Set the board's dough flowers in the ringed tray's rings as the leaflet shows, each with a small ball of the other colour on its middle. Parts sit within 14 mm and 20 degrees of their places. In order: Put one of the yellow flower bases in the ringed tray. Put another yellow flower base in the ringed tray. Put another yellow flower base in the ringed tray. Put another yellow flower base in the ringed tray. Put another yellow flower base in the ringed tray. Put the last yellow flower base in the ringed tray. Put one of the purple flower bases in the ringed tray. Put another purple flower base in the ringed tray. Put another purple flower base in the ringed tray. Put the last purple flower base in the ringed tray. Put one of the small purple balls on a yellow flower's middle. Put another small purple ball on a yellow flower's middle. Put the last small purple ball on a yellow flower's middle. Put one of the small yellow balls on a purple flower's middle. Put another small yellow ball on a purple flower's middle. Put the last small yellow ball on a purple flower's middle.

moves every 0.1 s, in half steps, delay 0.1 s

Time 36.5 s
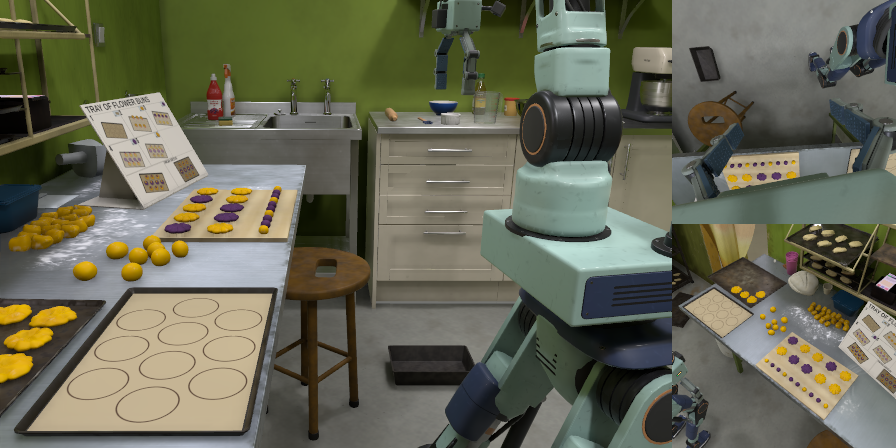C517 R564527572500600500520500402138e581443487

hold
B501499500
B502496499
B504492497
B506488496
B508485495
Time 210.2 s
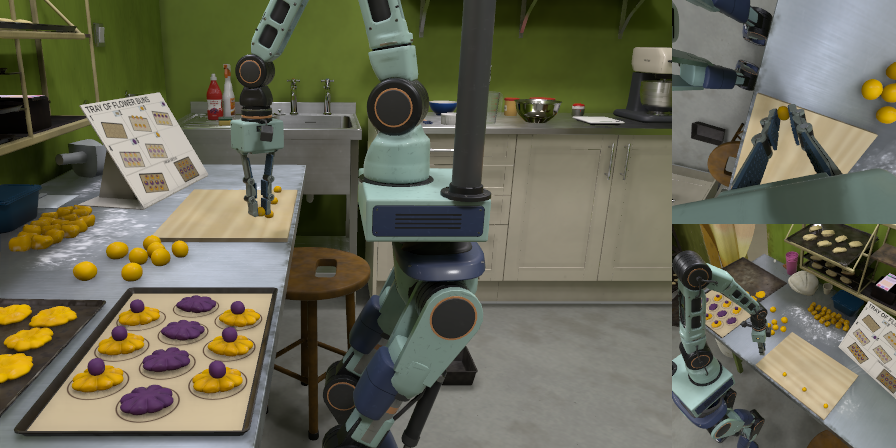C517 R461586555500600500419500441018e510443548

R489496393
R489498393
R488500392
R488502392
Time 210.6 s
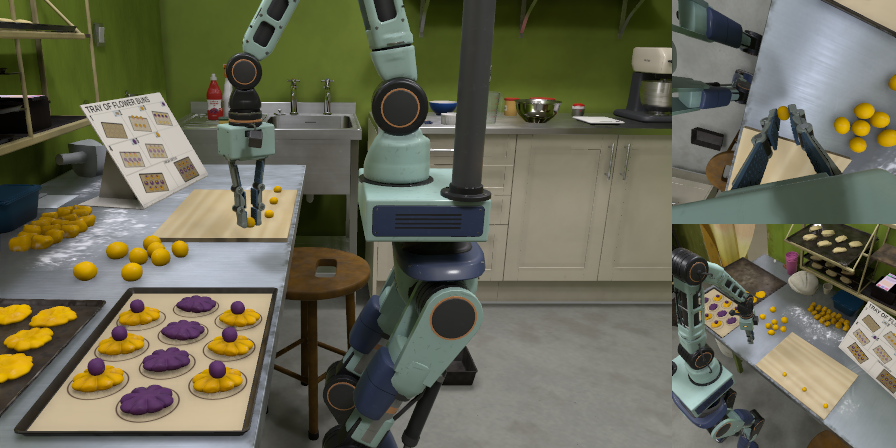C517 R459585532500600501419501441018e509443542

R489502390
R489500393
R489500393e470512473
R491500394e467514470
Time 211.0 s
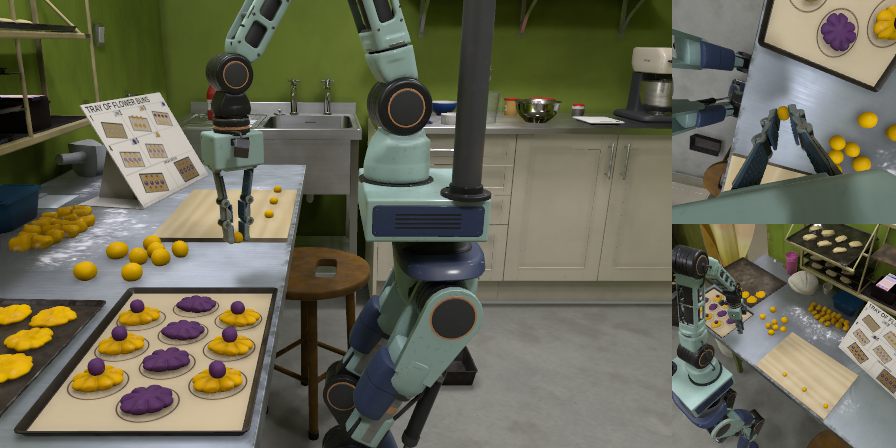C517 R457585508500600501419501441018e504445535

R489500393
R489500390
R488500394
R490500396
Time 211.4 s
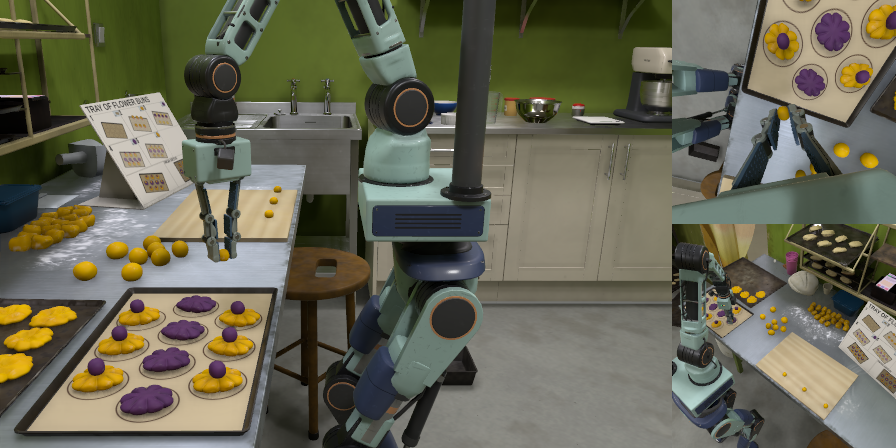C517 R454585485500600501419501441018e497449527

R491500394
R489500390
R488500392
R490500396
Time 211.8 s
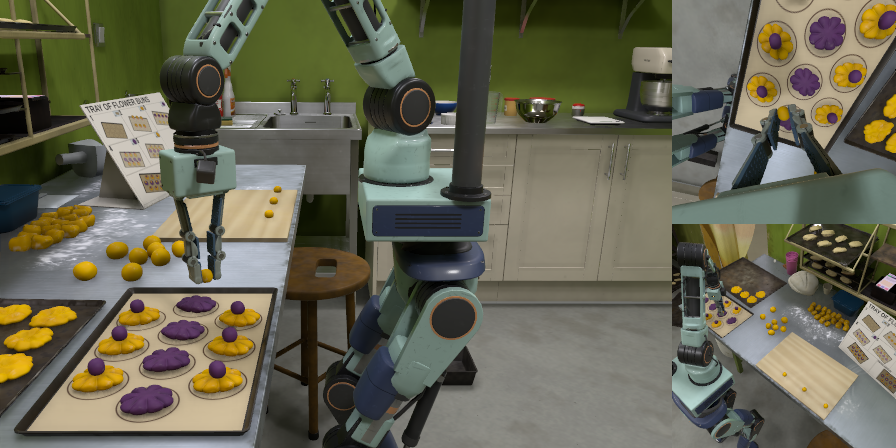C517 R452585461500600501419501441018e491455515

R489500393
R489500393e478544447
R489500393
R489502393
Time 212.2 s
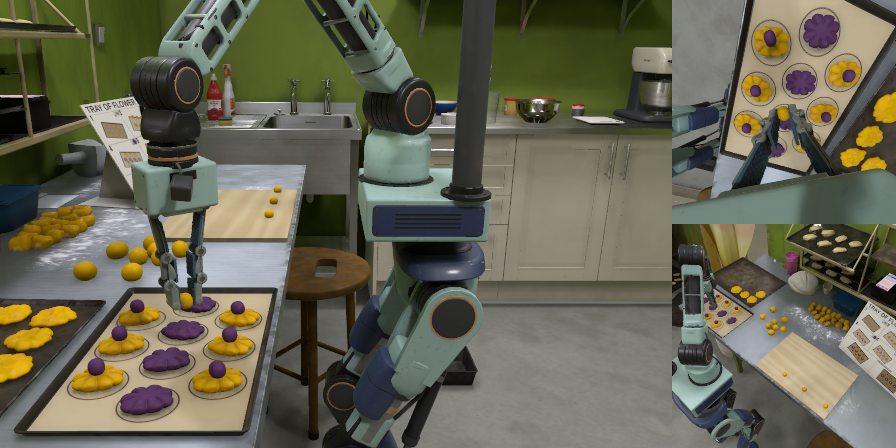C517 R450585438500600501419501441018e486464502

R490506396
R488512394
R490520401
R494536424
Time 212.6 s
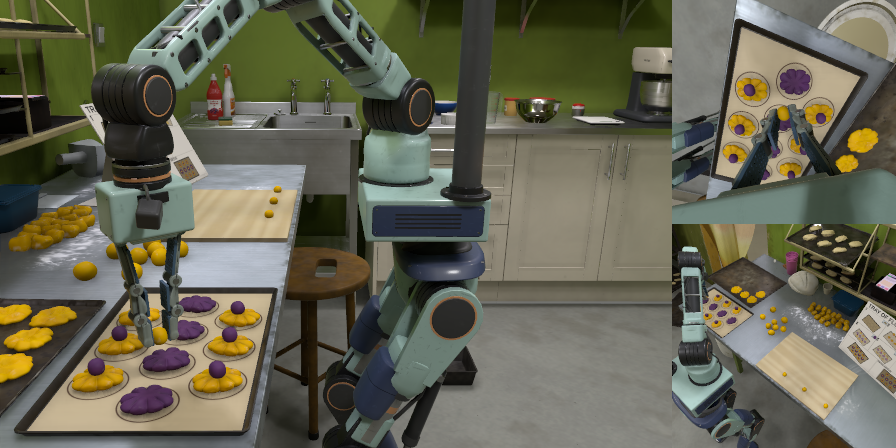C517 R448587415501600501419501441018e483478488

R495550449
R495544476
R498530493
R500518500
